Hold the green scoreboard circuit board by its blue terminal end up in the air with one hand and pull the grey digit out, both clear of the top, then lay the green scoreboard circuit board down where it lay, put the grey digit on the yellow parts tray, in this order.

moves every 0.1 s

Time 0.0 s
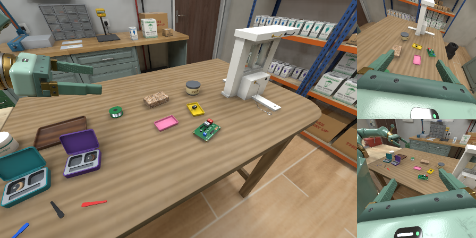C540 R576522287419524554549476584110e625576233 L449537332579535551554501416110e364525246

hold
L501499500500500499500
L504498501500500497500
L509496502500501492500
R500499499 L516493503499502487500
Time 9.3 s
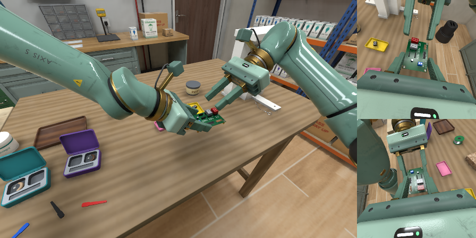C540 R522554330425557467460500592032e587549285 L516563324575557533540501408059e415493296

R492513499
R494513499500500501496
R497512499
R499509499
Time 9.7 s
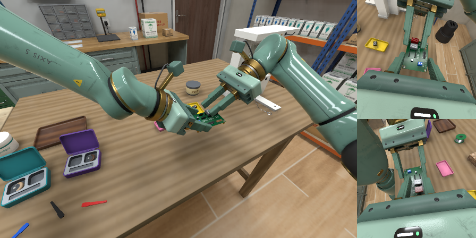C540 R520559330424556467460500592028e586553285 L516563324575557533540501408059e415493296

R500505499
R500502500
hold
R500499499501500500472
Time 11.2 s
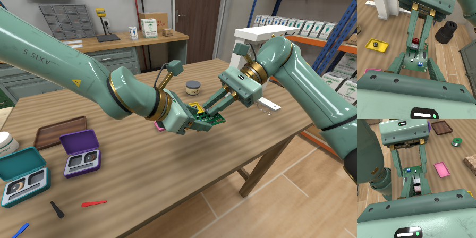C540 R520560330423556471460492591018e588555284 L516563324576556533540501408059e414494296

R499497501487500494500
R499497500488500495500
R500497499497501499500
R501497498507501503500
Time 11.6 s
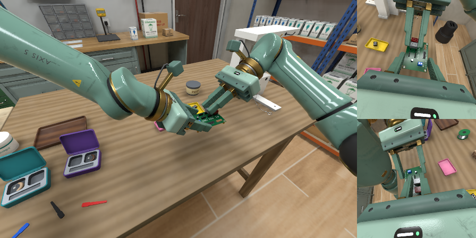C540 R520559330426556464460506592018e585550286 L516563324575557533540500408059e415493296

R502498498513500506500
R501498498512500506500
R500497499503500501500
R499496500493500497500
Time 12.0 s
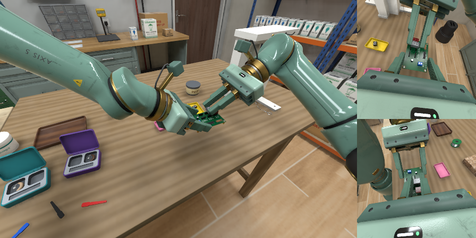C540 R520558330422556472461492592018e589554284 L516563324575557533540501408059e415493296

R499496501493500497500
hold
hold
R500500499
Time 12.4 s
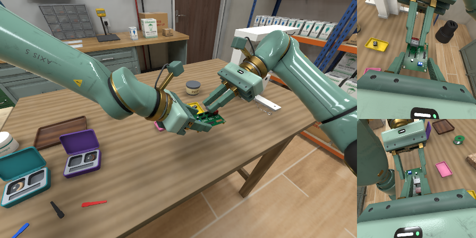C540 R520557330424556468461499592018e587552285 L516563324575557533540501408059e415493296

hold
hold
R502490500 L502503502500497500500
R504482502500501500500 L504508506500494500500
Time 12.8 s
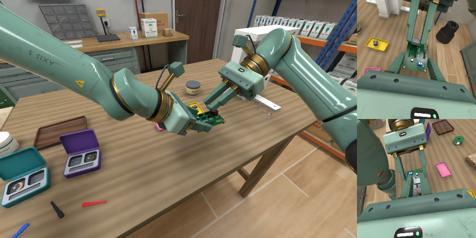C540 R520555330424556468461499592018e587551285 L517564325574557535542500409059e415494296

R504485510500506499500 L506514512500489500500
R504496518500511499500 L508518515500486500500
R504507524500516499500 L509520517500483500500
R504515527500518499500 L509521517501483500500
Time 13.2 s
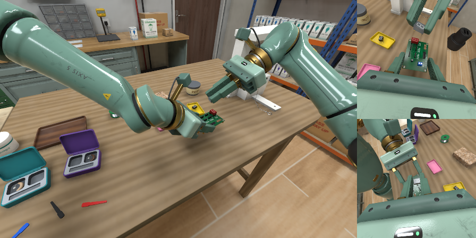C540 R522555338420557481477500597018e587549285 L520572331565558549560500420059e423499303

R504518527500519499500e500519497 L509522515501483500500
R503519527500519499500 L507524513501485499500
R503519528501519499500 L504525508501491499500
R504519528501519499500 L501525503500496500500
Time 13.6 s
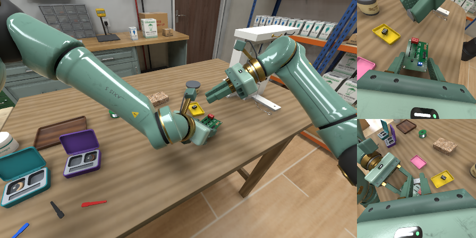C540 R524563350419559503504500600018e587556284 L523583336556557560573500432059e433508309

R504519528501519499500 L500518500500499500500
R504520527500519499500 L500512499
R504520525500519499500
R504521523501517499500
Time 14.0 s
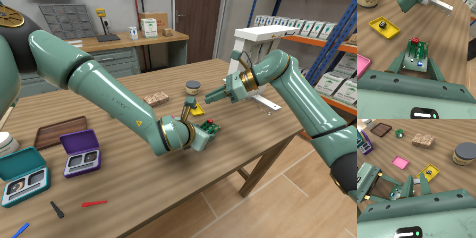C540 R526571361424560523530500595018e586562283 L523587336556557560573500432059e435513311

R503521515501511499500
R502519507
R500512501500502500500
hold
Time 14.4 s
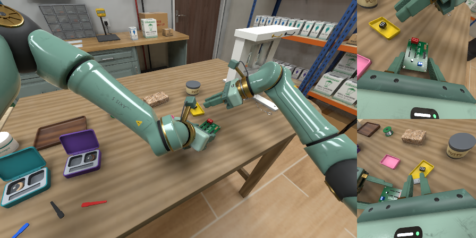C540 R526578364426560529537500593018e585566282 L523587336556557560573500432059e435513311

hold
hold
R500499500
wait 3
R491502503500503498500 L500500499500500500519
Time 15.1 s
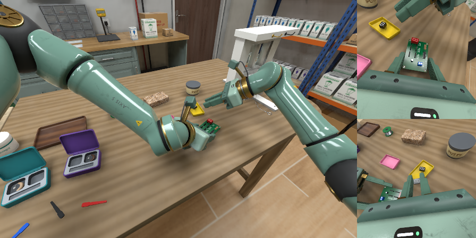C540 R526578364426560529537500593018e585566282 L523587336556557560573500432059e435513311

R483506507499505496500
R480511509498506496500
R484514508499505497500 L499498500
R491515504500504498500 L500491500
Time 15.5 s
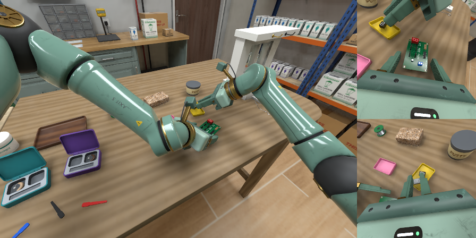C540 R520582367431565533543500590018e580566284 L523587336556557560573500432078e435513311

R497513501 L499483499500500500504
R500507499 L497475495
R500502499 L493469492500500500503
L489467488
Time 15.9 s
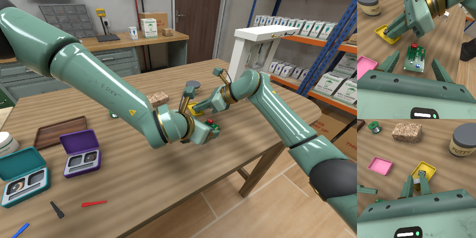C540 R519586368432565534545499589018e579568283 L521578335556557560573500432085e432505308

L487469486
L489476488
L493483491
L496492495e494496496
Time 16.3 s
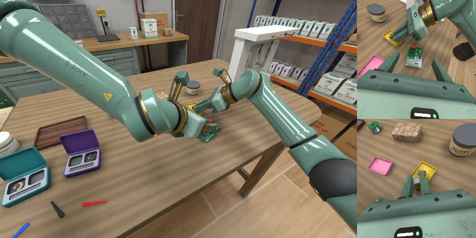C540 R519586368432565534545499589018e579568283 L517568330556557560573500432085e426496302

L499497498e497501500
hold
hold
hold
R500500499
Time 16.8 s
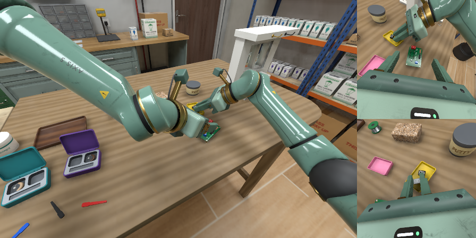C540 R519586368432565534545499589018e579568283 L517567330556557560573500432085e426496302

R500502499
R500503500
R500503500
R500503499
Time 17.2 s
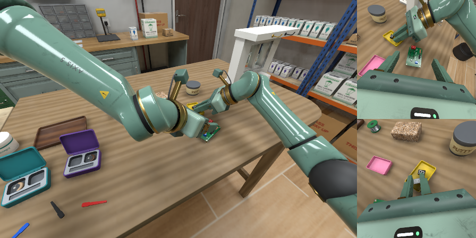C540 R519587368432565534545499589018e579569283 L517567330556557560573500432085e426496302

R500499499
hold
hold
hold
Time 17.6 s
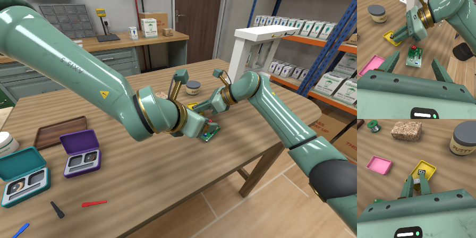C540 R519587368432565534545499589018e579569283 L517567330556557560573500432085e426496302

hold
hold
R500500500500500500510
R500499499500500500505
R500499499
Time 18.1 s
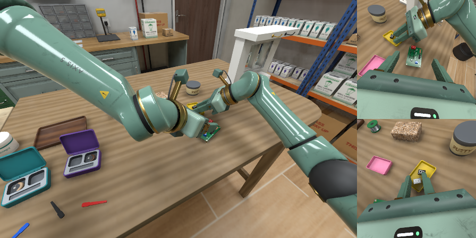C540 R519587368432565534545499589028e579569283 L517567330556557560573500432085e426496302

hold
hold
hold
hold
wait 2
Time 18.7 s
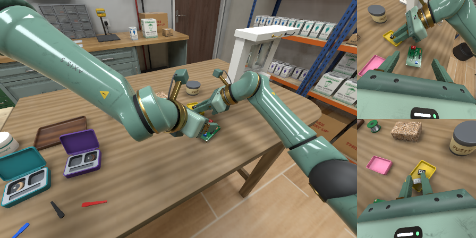C540 R519587368432565534545499589023e579569283 L517567330556557560573500432085e426496302

R500494499
R500487499500500500506
R503479498
R506473496500500500513
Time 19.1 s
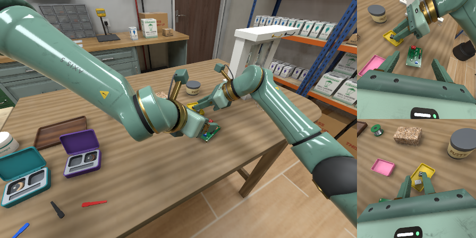C540 R520581367432565534545499589040e580567283 L517567330556557560573500432085e426496302

R511469494
R516468491500499500505
R515472491
R511479494
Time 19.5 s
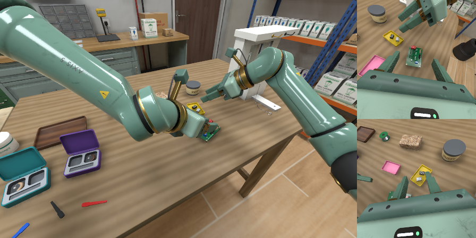C540 R525569364432565534544499590045e586561283 L517567330556557560573500432085e425496302

R506489496
hold
hold
hold
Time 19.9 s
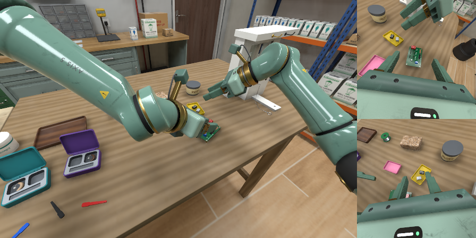C540 R526568364432565534544499590045e587560283 L517567330556557560573500432085e426496302

hold
hold
hold
hold
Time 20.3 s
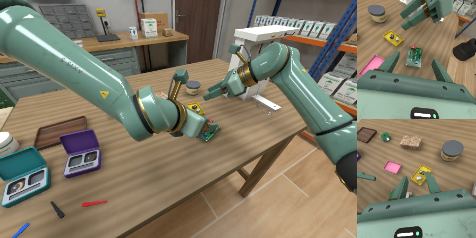C540 R526568364432565534544499590045e587560283 L517567330556557560573500432085e426496302

hold
hold
hold
hold
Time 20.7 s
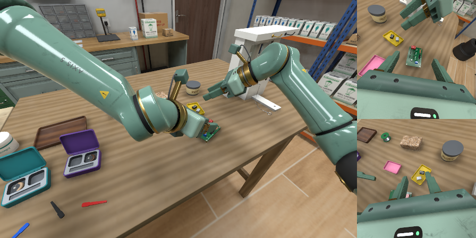C540 R526568364432565534544499590045e587560283 L517567330556557560573500432085e426496302

done
